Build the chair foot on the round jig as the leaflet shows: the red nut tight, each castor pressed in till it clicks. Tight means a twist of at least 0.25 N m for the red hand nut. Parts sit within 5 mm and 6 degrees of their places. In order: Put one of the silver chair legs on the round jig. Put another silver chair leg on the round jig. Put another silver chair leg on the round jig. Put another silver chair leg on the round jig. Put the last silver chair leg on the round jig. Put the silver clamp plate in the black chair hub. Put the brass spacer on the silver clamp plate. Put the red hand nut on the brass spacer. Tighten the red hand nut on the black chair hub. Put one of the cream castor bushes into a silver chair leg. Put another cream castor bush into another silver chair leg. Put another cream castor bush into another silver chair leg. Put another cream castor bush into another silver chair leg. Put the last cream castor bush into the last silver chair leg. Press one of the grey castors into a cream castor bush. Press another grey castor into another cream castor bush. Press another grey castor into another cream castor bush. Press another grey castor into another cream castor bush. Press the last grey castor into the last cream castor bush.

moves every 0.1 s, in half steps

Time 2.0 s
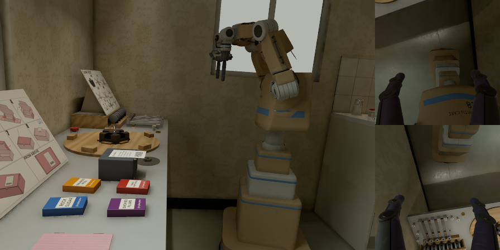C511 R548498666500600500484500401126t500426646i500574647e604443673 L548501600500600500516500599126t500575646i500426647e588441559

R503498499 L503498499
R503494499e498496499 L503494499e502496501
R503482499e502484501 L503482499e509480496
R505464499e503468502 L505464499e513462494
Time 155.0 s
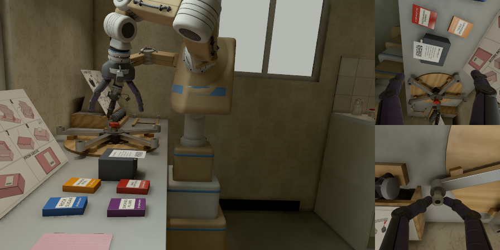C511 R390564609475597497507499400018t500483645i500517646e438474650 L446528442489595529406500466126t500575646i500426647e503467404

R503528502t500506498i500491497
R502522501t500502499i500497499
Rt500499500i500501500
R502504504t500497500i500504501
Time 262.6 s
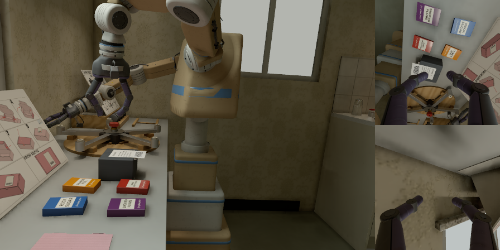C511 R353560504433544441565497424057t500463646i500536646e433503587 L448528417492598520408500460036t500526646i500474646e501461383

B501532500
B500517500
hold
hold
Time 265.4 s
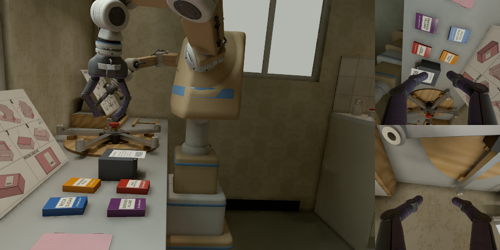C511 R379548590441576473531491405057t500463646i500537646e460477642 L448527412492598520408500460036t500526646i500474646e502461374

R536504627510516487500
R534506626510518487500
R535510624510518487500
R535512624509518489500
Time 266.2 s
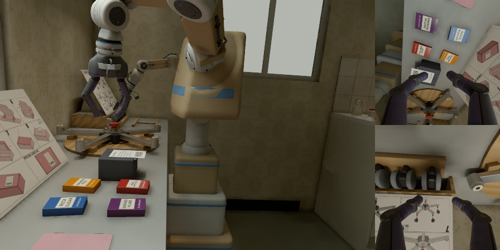C511 R392556638450586494509499400057t500463646i500537646e479480652 L448527412492598520408500460036t500526646i500474646e501461374

R510522527504506498500e498500499
R504506509e497498498
hold
hold
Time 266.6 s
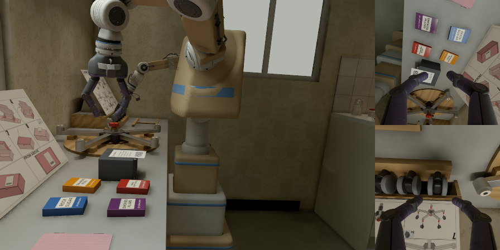C511 R393559640450587496507500400057t500463646i500537646e479480652 L448527412492598520408500460036t500526646i500474646e501461374

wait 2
R499496497
R499498495
R500498496
hold
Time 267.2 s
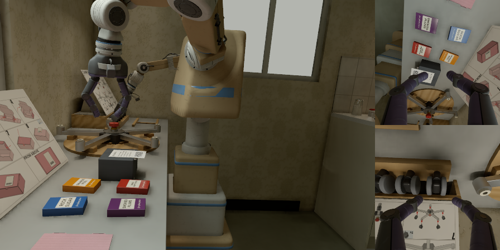C511 R392559639450587496507500400057t500463646i500537646e479480652 L448527412492598520408500460036t500526646i500474646e501461374

hold
R500518500
R497540501
R499548502
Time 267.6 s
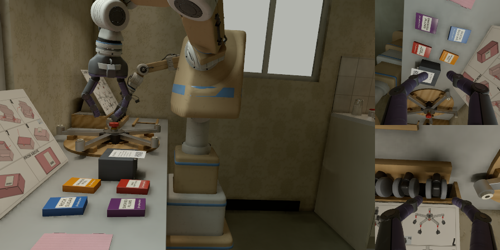C511 R392563640450587496507500400057t500463646i500537646e477481652 L448527412492598520408500460036t500526646i500474646e501461374

R502538501
R503520499
hold
hold
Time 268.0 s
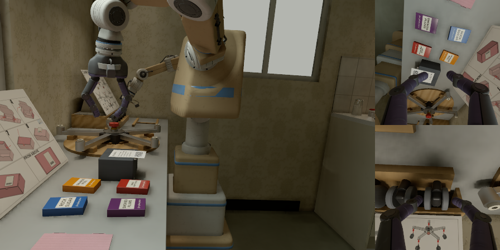C511 R392569640450587496507500400057t500463646i500537646e476483651 L448527412492598520408500460036t500526646i500474646e501461374

Rt500505500i500494500
Ri500490500
Rt500505500i500495500
Rt500505500i500495500
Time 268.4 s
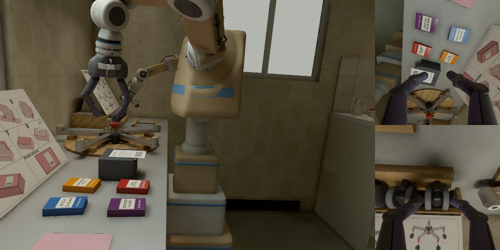C511 R392569640450587496507500400048t500467646i500531647e476483651 L448527412492598520408500460036t500526646i500474646e501461374

Rt500508498i500490498
Rt500521494i500470490
Rt500532487i500454478
Rt500535485i500451474
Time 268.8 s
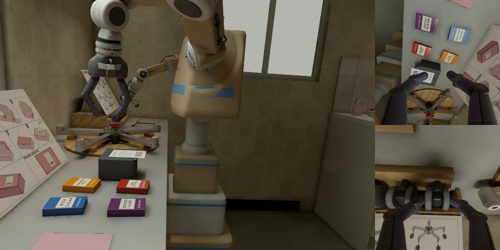C511 R392569640450587496507500400043t500470645i500529646e476483651 L448527412492598520408500460036t500526646i500474646e501461374

Rt500535485i500451474
Rt500534486
Rt500533486i500452475
Rt500532487i500453476
hold
R503492499
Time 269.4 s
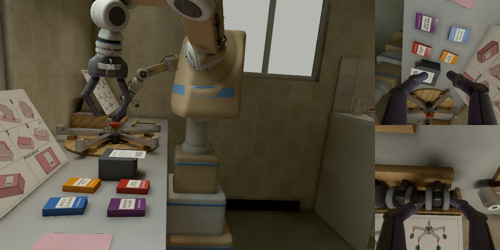C511 R392569640450587496507500400043t500470645i500530646e476483651 L448527412492598520408500460036t500526646i500474646e501461374

R503464499
R502432492i500454477
R504414465
R502412432500500500500
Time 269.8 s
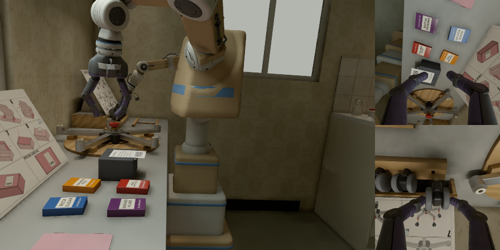C511 R392555635450586496507500400043t500470645i500529646e478480652 L448527412492598520408500460036t500526646i500474646e501461374

R497426404t500531488e470470488 Le499498502
R493446388497498501500e451468477
R483460377
R477470376497498501500
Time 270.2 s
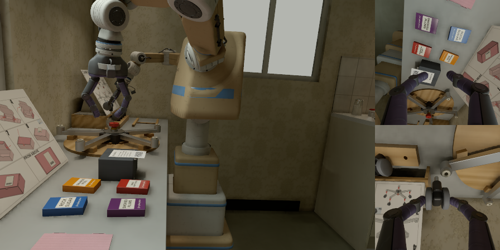C511 R389545611449586495508499400043t500470645i500529646e470474648 L448527412492598520408500460036t500526646i500474646e502461374

R467478377
R461486383497498501500
R454490384e413478418
R447492387496498502500e420480410
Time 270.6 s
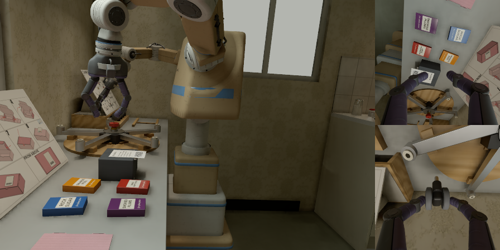C511 R380543587449586493509497400043t500470645i500529646e452469634 L448527412492598520408500460036t500526646i500474646e502461374

R440494387
R435498391498498503500
R433502397
R429506399498498503500
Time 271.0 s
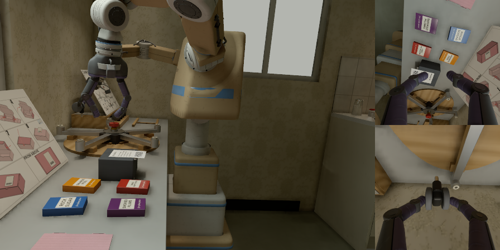C511 R366543564448585492510496401043t500470645i500529646e437468612 L448528412492598520408500460036t500526646i500474646e502461374

R428510405
R430514416498498503500
R445520436
R459524458
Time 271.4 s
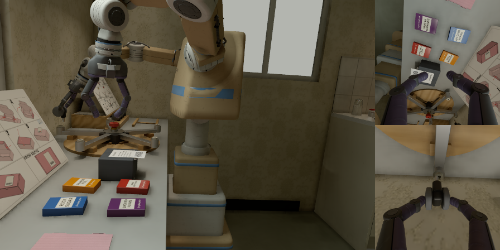C511 R352548547448585490511495401043t500470645i500529646e431474589 L448528411492598520408500460036t500526646i500474646e502461374

R479514484498500503500
R494502499
hold
hold
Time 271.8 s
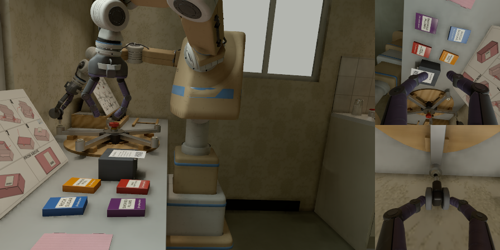C511 R350549545447584489511495401043t500470645i500529646e430476584 L448527412492598520408500460036t500526646i500474646e502461374

hold
hold
R504498505
R505498507
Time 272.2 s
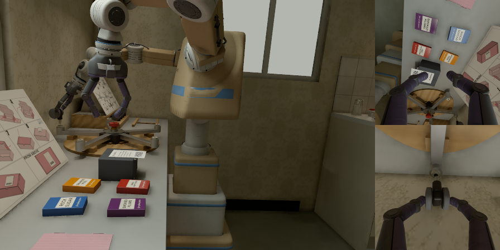C511 R350549545447584490511495401043t500470645i500529646e430476585 L448528412492598520408500460036t500526646i500474646e502461374

R503498506
hold
hold
hold
R502502504499500502500
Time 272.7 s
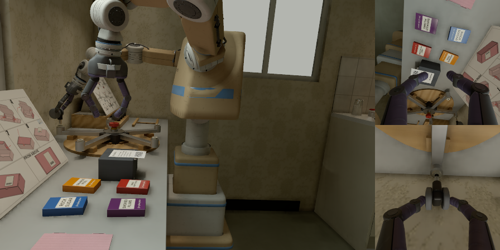C511 R350549546447584490511495401043t500470645i500529646e430476585 L448528412492598520408500460036t500526646i500474646e502461374

R504508505
R505512503497498501500
R503512502
R503508502499500502500
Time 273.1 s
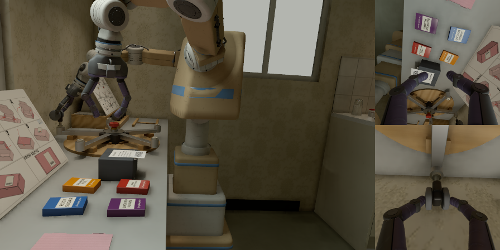C511 R350552546447584488512494401043t500470645i500529646e430478586 L448528412492598520408500460036t500526646i500474646e502461374

hold
hold
hold
hold
R502510504
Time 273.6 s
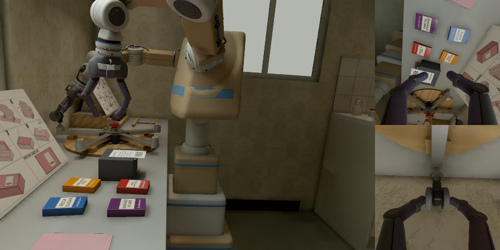C511 R351553546446583488512494401043t500470645i500529646e430479587 L448528412492598520408500460036t500526646i500474646e502461374

R502522504
R503526502
R503524502
R503522502
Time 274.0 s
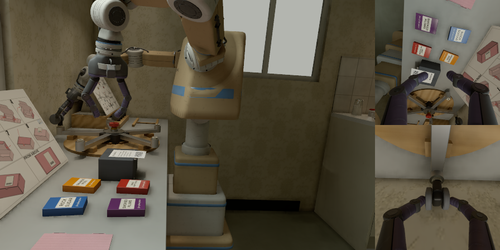C511 R350557546445583488511493401043t500470645i500529646e430481586 L448527412492598520408500460036t500526646i500474646e502461374

R502526504
R503526502t500532487
R502522504
R502512504t500533486i500452476
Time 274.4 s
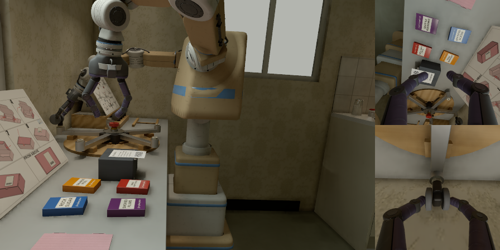C511 R351557546445582488511493401043t500471645i500530646e430482586 L449528412492598520408500460036t500526646i500474646e501461374

R502500504
R502494501
R502488501
hold
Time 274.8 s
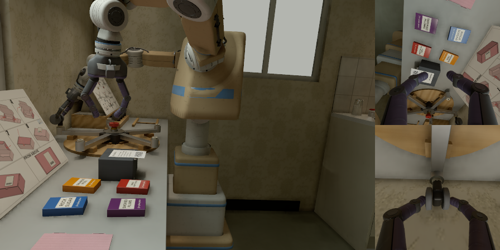C511 R351557546446584488512493401042t500471645i500530646e430481586 L448528412492598520408500460036t500526646i500474646e501461374

hold
R502494501t500526491i500461484
R502496501t500509498i500486497e501496491
Rt500499500i500501500
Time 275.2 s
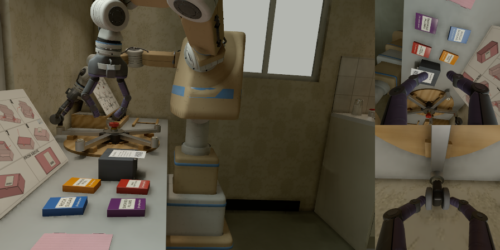C511 R351557546446583488512493401043t500470645i500530646e430481586 L448528412492598520408500460036t500526646i500474646e502461374

Rt500497500i500503500
R501498503t500496500i500505500
Rt500495500i500505500
hold
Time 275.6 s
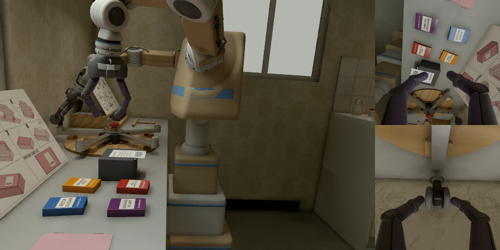C511 R350557546446583488512493401053t500465645i500535646e430480586 L448528412492598520408500460036t500526646i500474646e502461374

R507480504
R509450508
R524438530501500498500
R547450566501500494500t500500501
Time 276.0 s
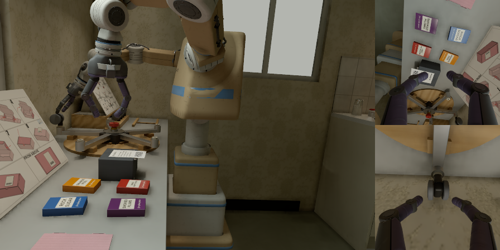C511 R352549548446583489512494401057t500463645i500536646e431475590 L448528412492598520408500460036t500526646i500474646e502461374

R565466595502500489500
R573478606502502489500
R572486608503502490500e537478595
R568490611503500490500e546482593
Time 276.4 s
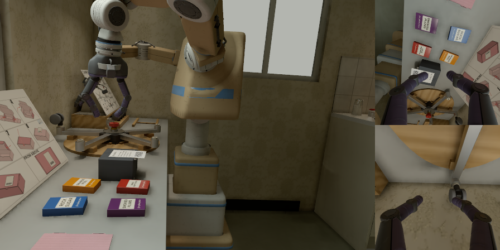C511 R366544569451586490510495401057t500463646i500536646e438469613 L448527412492598520408500460036t500526646i500474646e502461374

R564492613503500488500e551488587
R561496615503500488500e554494579
R557498618503502488500
R555500621503502488500
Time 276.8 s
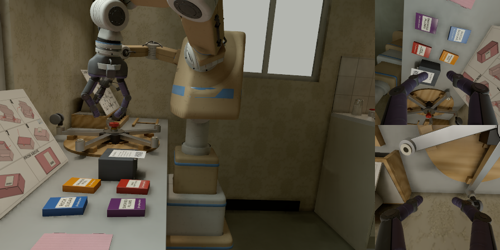C511 R378543592457590492510496401057t500463646i500536646e450468631 L448527412492598520408500460036t500526646i500474646e502461374

R547502619503500490500
R541504621503500490500
R534506621503502490500
R529510623504502489500
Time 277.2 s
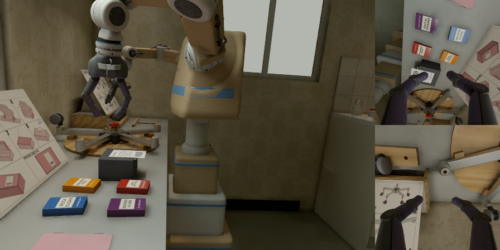C511 R387544618463593494509497400057t500463646i500536646e462470643 L448527412492598520408500460036t500526646i500474646e502461374

R523516621504502489500
R517520623503502490500
R510526619505502491500e493504496
R505534611505502491500e472504481
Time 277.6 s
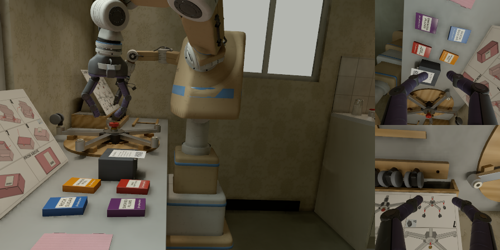C511 R391549644470595496508498400057t500463646i500536646e465472645 L448527412492598520408500460036t500526646i500474646e502461374

R499538590504500493500
R498546564505500496500
R498536531
R499516509
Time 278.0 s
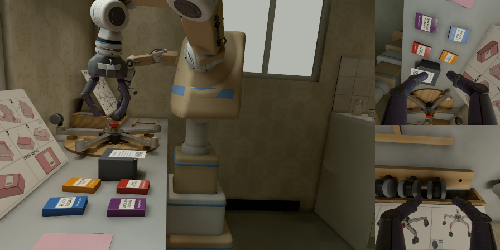C511 R390558658474597497508500400057t500463646i500536646e458476641 L448527412492598520408500460036t500526646i500474646e502461374

hold
hold
R501496498
R501508498
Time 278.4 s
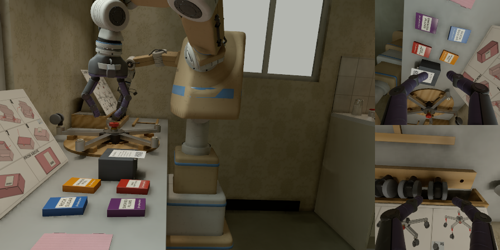C511 R390559658474597498508500400057t500463646i500536646e458476641 L448527412492598520408500460036t500526646i500474646e502461374

R503530499
R503542499
R503542499
R503530499500500500500
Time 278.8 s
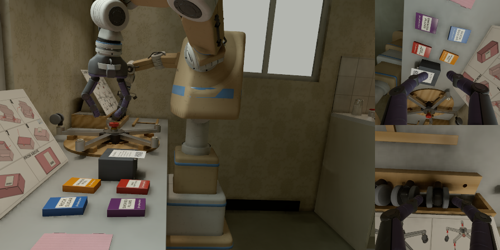C511 R390567658474597498508500400057t500463646i500536646e457480640 L448527412492598520408500460036t500526646i500474646e502461374

hold
hold
hold
Rt500505500i500490501
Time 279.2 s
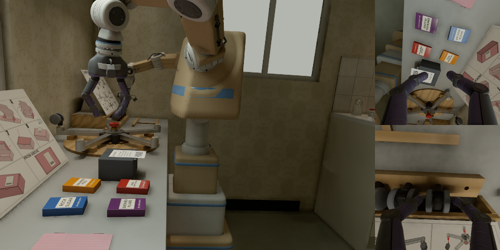C511 R390568658474597498508500400057t500463646i500536646e457481640 L448527412492598520408500460036t500526646i500474646e502461374

hold
Rt500505500i500495500
Rt500501499i500498499
R503498499t500515496i500479493
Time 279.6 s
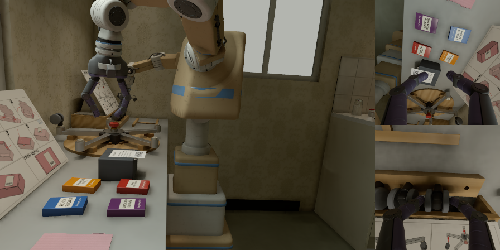C511 R390568658474597498508500400048t500467646i500531647e457481640 L448527412492598520408500460036t500526646i500474646e502461374

Rt500527490i500461483
Rt500536485i500450473
Ri500452474
Ri500451474
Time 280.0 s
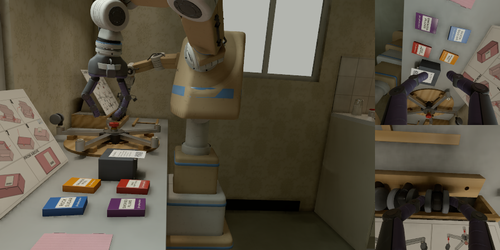C511 R390569658474597498508500400043t500469645i500528646e457481640 L448527412492598520408500460036t500526646i500474646e502461374

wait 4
R503494495
R501494494
hold
hold
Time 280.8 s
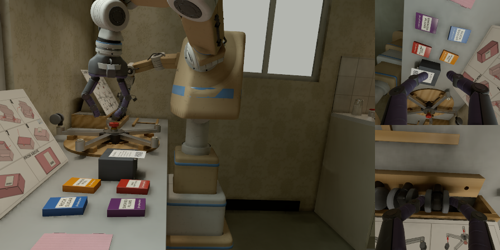C511 R390569658474597499508500400043t500469645i500528646e457481640 L448527412492598520408500460036t500526646i500474646e502461374

R502490497
R503462495
R506432490500496500500
R511418458500478500500
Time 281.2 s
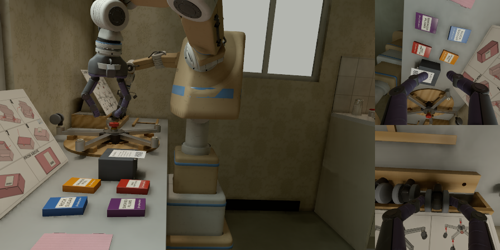C511 R390562657474597498509501400043t500469645i500528646e459477641 L448527412492598520408500460036t500526646i500474646e502461374

R521424424500458500500
R528440399500448500500
R534454384498442499500e524474511
R537468383498442499500e515480506
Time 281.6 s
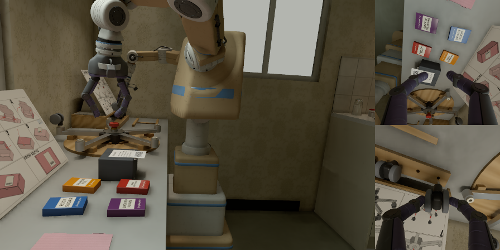C511 R395549638475596490542501409043t500469645i500528646e465471645 L448527412492598520408500460036t500526646i500474646e502461374

R543474382498442499500e508486502
R547480382497442501500e503490499
R550484381497442501500e496490495
R552484382498442499500
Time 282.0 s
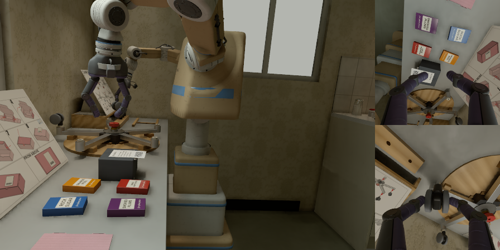C511 R404545613481596481575502434043t500469645i500528646e467468645 L448527412492598520408500460036t500526646i500474646e502461374

R554488381498442499500
R557490385497442501500
R561492385497442501500
R566492386498442499500e462480466
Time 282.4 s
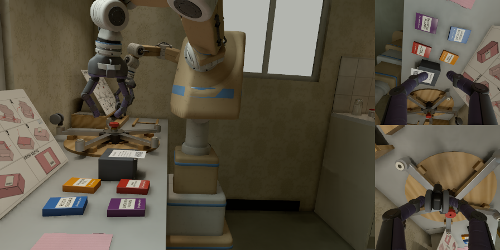C511 R415543588490596475595502470043t500469645i500528646e462466642 L448528412492598520408500460036t500526646i500474646e502461374

R566494388498442499500e457476459
R568496389497442498500e452480452
R569498392497444498500e449482445
R572498394497446501500
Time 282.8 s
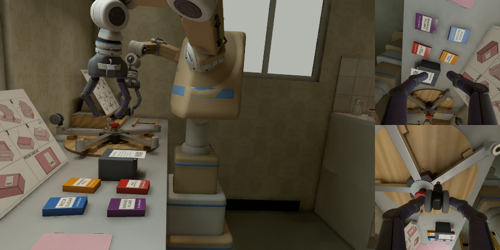C511 R429543565501596472600502510043t500469645i500528646e452461632 L448527412492598520408500460036t500526646i500474646e502461374

R578500393497444501500
R579502395497446498500
R580502396497444498500
R580504401497446498500e455490389
